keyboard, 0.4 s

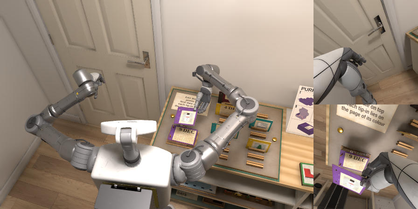R 138 1301 997, -52 25 -82, 26 96 13, 0, tips 18 45 134, 25 58 135, 7 58 135, -11 56 130. L -412 1233 1128, 0 100 0, -15 0 -99, 104, tips 9 10 133, 25 -112 135, 7 -113 135, -11 -113 131. Base. Camera 1523, -5 78 63, 100 6 0

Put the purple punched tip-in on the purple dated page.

R> a26 f66 s18 k10 e1 j2
